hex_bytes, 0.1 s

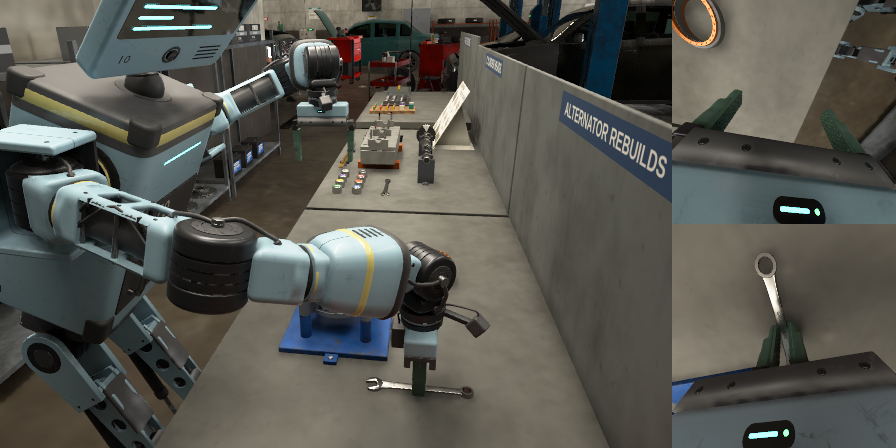R 123 545 635, 1 100 0, -18 0 -98, 12. L -33 285 1114, 0 100 0, -99 0 12, 110. Base. Camera 1397, -1 38 92, 100 2 0

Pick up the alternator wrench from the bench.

7F5803733800800800FF5800800800800800800000800800800
